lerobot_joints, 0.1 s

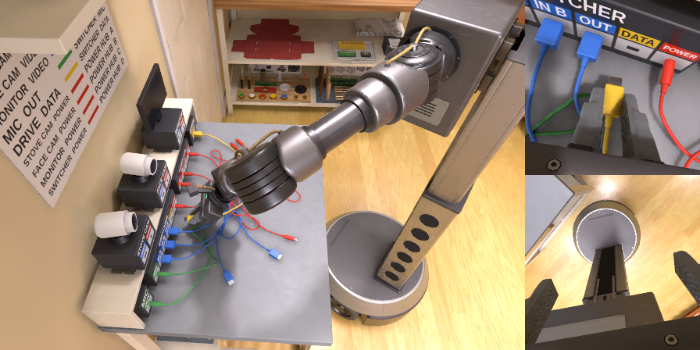R joints 141 23 -80 131 -74 54 -149, 293 -119 512, 0 0 -100, 0 -100 0, 110. L joints 75 76 -124 104 -18 -48 -41, 448 603 48, 49 41 -77, 63 -77 -1, 17. Torso joints 891. Base. Camera -54 916 924, 39 -50 -78, -80 -60 -1
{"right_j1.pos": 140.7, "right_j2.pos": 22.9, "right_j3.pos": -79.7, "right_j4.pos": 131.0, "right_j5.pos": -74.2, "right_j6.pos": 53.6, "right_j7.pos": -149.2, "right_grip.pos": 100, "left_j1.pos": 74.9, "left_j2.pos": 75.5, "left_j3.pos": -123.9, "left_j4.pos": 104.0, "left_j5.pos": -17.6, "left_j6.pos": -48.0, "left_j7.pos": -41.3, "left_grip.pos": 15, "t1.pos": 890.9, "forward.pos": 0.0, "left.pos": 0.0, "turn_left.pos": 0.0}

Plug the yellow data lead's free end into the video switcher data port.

{"right_j1.pos": 140.7, "right_j2.pos": 23.0, "right_j3.pos": -79.8, "right_j4.pos": 131.0, "right_j5.pos": -74.3, "right_j6.pos": 53.7, "right_j7.pos": -149.5, "right_grip.pos": 100, "left_j1.pos": 70.1, "left_j2.pos": 74.9, "left_j3.pos": -122.8, "left_j4.pos": 99.1, "left_j5.pos": -4.6, "left_j6.pos": -43.4, "left_j7.pos": -53.7, "left_grip.pos": 0, "t1.pos": 890.3, "forward.pos": 0.0, "left.pos": 0.0, "turn_left.pos": 0.0}
